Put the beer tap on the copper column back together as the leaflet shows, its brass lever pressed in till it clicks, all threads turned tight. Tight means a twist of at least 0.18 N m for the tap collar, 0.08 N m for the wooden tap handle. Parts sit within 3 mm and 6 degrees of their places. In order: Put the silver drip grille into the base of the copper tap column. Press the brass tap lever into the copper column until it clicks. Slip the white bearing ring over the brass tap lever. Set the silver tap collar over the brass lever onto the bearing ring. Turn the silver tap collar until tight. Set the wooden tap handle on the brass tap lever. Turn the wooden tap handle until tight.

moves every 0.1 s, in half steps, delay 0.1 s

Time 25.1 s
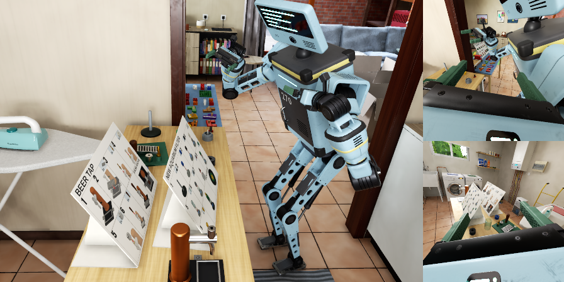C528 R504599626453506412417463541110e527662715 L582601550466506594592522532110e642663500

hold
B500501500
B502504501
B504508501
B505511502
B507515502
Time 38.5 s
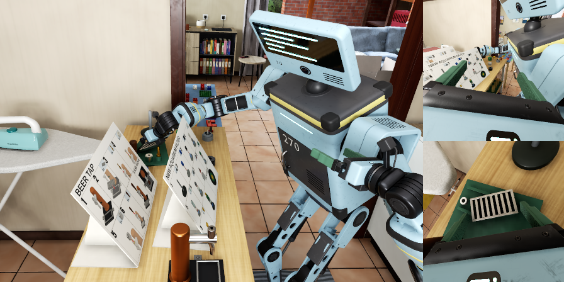C528 R427689582449576539568508573106e508651617 L577601433453506588587522545110e643663392

hold
hold
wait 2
R502478501
R503456503e494474513
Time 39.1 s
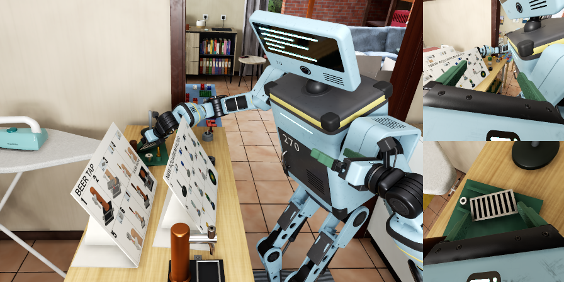C528 R427688582449577539568508573100e508651618 L577601433453506588587522545110e643663392

R506438510500496500500e495454526
R512430518502490501500e503450534
R518416517502484501500
R525406507502478501500
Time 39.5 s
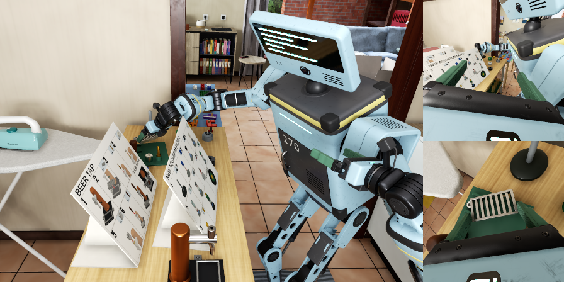C528 R429674585446576536564508577100e509640625 L577601433453506588587522545110e643663391

R530406483502476499500
R534410460502476499500
R534412443502476501500
R534418437502476501500
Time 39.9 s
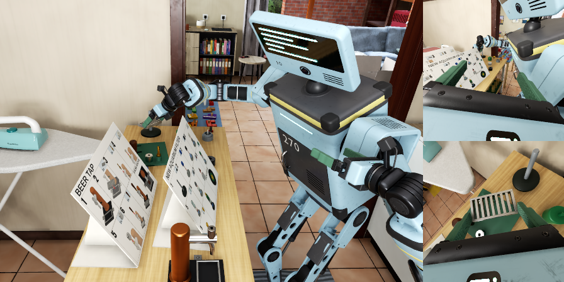C528 R437651578440575526547507588100e508634627 L577601433453506588587522545110e643663391

R534422431501476498500e468478472
R535424427502476499500e464460471
R535424425502476501500e464454467
R535428425502476501500e464454465
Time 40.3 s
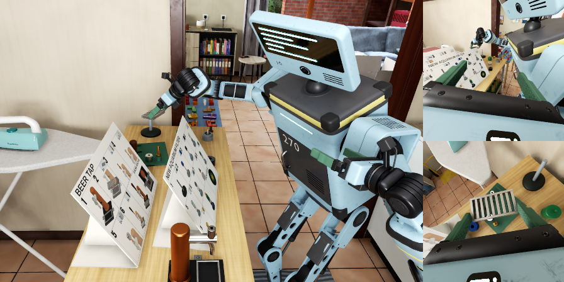C528 R445634562436575516530505595100e501627620 L577601433453506588587522545110e643663391

R532432428502476501500e467448462
R528440435501478498500e474446468
R522454452500484500500e484454477
R514472471500490500500e493468490
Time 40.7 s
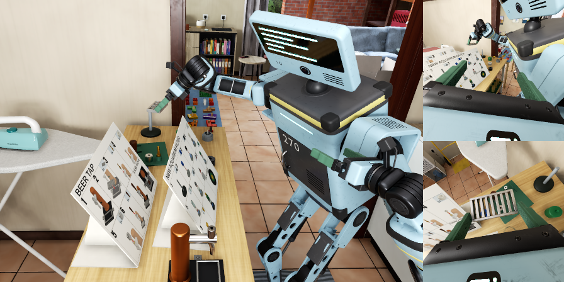C528 R452621549434575507514504599100e495616613 L577601433453506588587522545110e643663391

R506486485
R501496496
R500500500
hold
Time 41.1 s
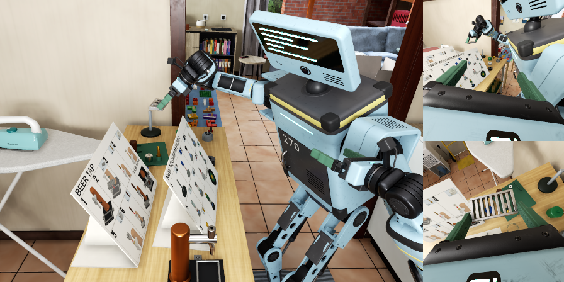C528 R452620547435575505512504599100e494614612 L577601433453506588587522545110e643663391

hold
B502504501
B506511503
B510519506
B513526508
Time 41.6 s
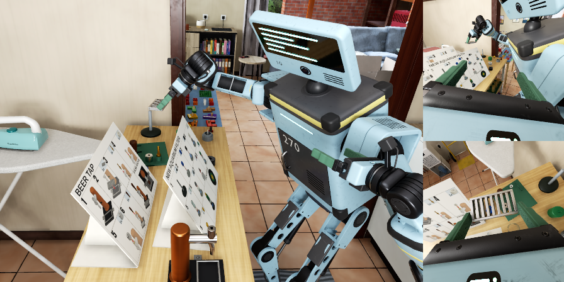C528 R452620541434575504511504599100e493614606 L578601428452507587586522546110e644663387

B515530509
B516531509
B515530509
B514526508
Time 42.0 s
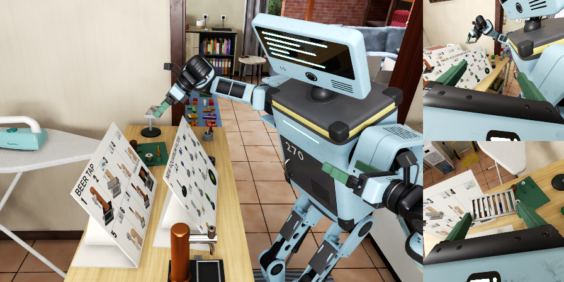C528 R452620523434575503509504600100e491614588 L580601413450506586585522548110e648663373

B511521506
B507514504
hold
hold
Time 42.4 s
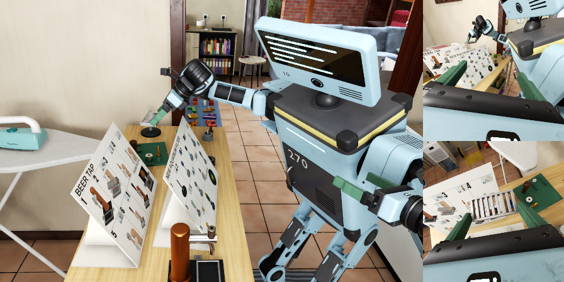C528 R452620511434575502507504600100e490614579 L582601403448506585584521550110e650663366

hold
hold
hold
hold
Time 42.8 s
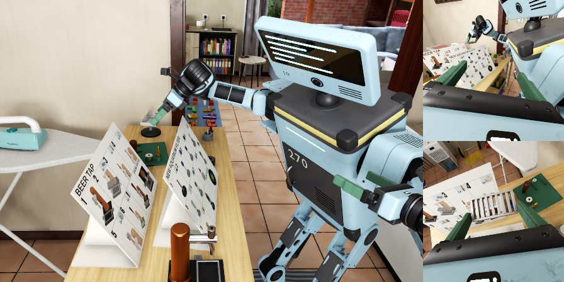C528 R451620512434575502507504600100e490614579 L581601405448506585584522549110e649663367

hold
hold
R516490486e494488490
R534480468e489468474
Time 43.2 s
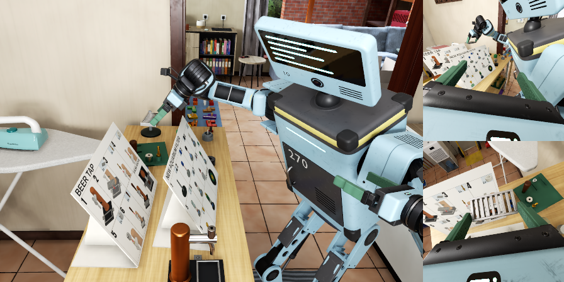C528 R453619511435576502507504600100e490613578 L581601405448506585584522549110e649663366

R553472450e487440463
R569470438e490418456
R577470432e491412443
R578478430e496416432 Le500500500
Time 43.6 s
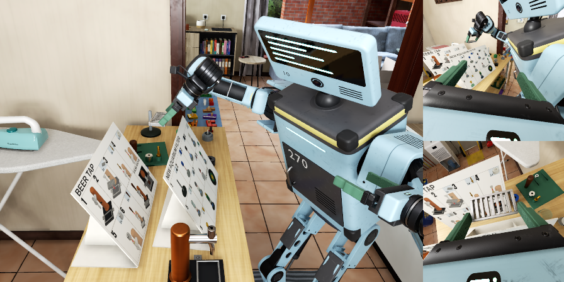C528 R467613498434575502507504600100e487597568 L582601404448506585584522549110e649663367

R577490426e501420428
R575502423e509420422
R573514425500498500500e520418420
R568530426e524426420
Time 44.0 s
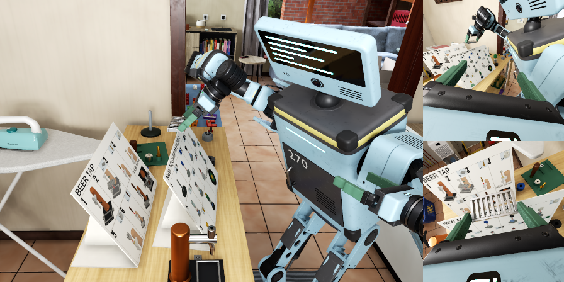C528 R482612483434575502507504600100e489579551 L581601404448506585584522549110e649663366

R561548430501496498500e514462413
R556558433502494499500e503494407
R552568433502494499500e500512402
R550568433500494500500e504518404
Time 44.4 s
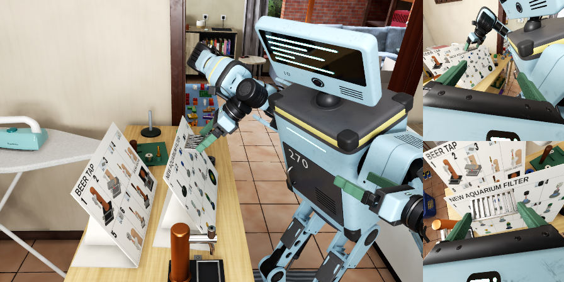C528 R496626466435576501504502600100e491575530 L581601404448506585584521549110e649663366

R550568433500494500500e508524405
R548570432500494500500e515530402
R548568432500494500500e520534404
R548568432502494501500e526534408
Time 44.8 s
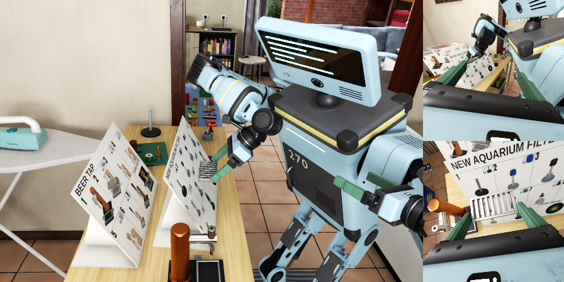C528 R507641451434575499500502600100e495581508 L581601404448506585584522549110e649663366

R546568430
R545568429500496500500
R543570429501494498500
R537570427500494500500
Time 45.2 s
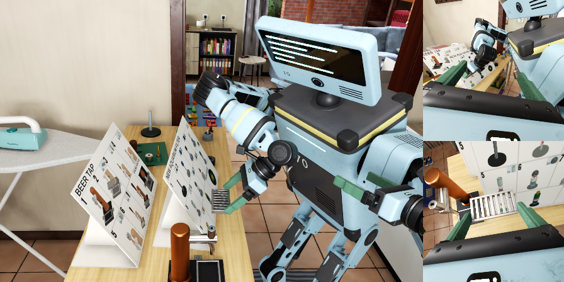C528 R516655437434575498497500600100e502591489 L581601404448506585584522549110e649663367

R527572426500494500500
R515574423e536566446
R492572425e523580461
R469568431e513586477
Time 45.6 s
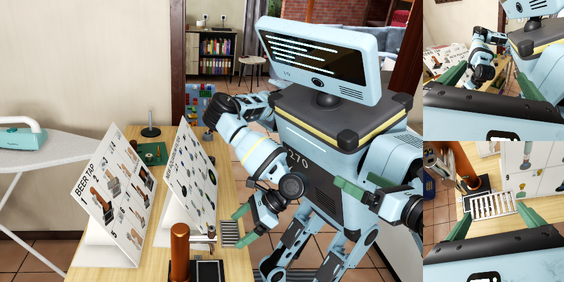C528 R520673419435576497495500600100e510606477 L582601404448506585584522549110e649663366

R455558444e505576491
R454546458e503564497
R461536475e499544502
R470526489
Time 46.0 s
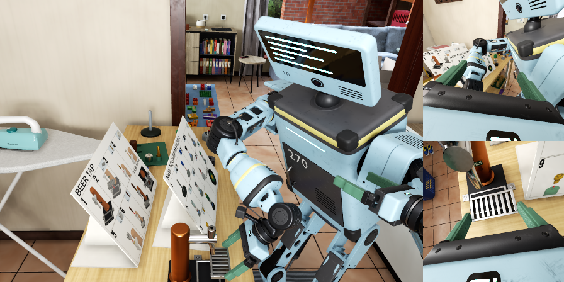C528 R512683410435576497495500600100e511620475 L581601404448506585584522549110e649663366

R482512497
hold
hold
hold
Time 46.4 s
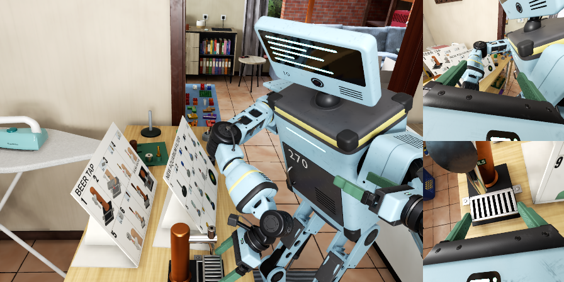C528 R509686409435576496494500600100e511621476 L581601404448506585584522549110e649663366

R490504497500498500500
R483510495
R487514496
R494514498499500502500
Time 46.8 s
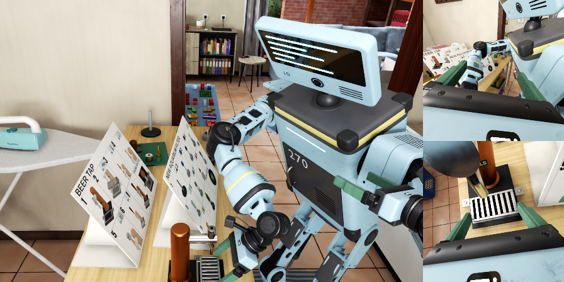C528 R507688408435576496493500600100e511622476 L581601404448506585584522549110e649663366

R498514499
R500514500
hold
hold
